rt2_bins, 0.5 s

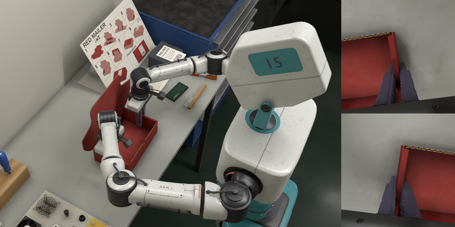R 538 -110 29, 0 0 -100, -2 100 0, 9. L 533 116 36, -1 0 -100, -2 100 0, 9. Base. Camera -9 868 1477, 25 -58 -78, -89 -46 6

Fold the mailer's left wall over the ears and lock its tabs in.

0 139 126 129 128 127 125 242 142 127 111 128 127 125 242 128 128 128
